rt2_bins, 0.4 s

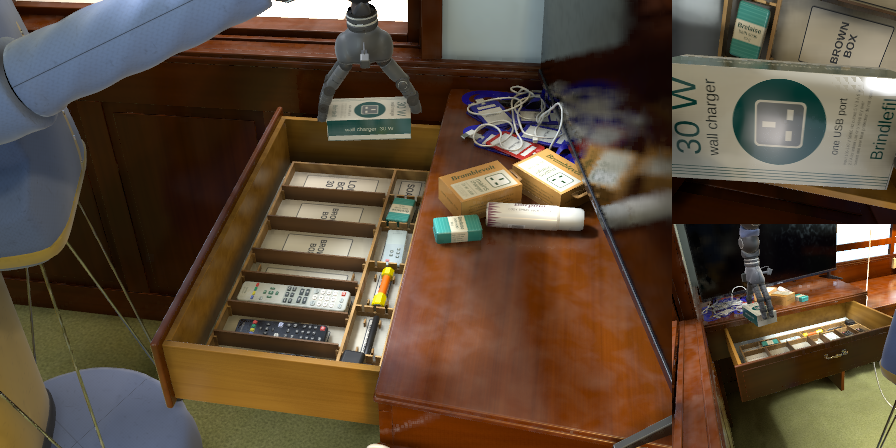R 741 151 927, 2 -1 -100, -99 15 -2, 152, tips 0 -96 174, 15 92 177, -15 92 177. Base. Camera 589 -1397 1823, 4 79 -61, 99 -9 -7

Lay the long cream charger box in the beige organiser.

0 88 167 87 128 129 104 3 128 128 128 128 128 128 128 128 128 128 128 128
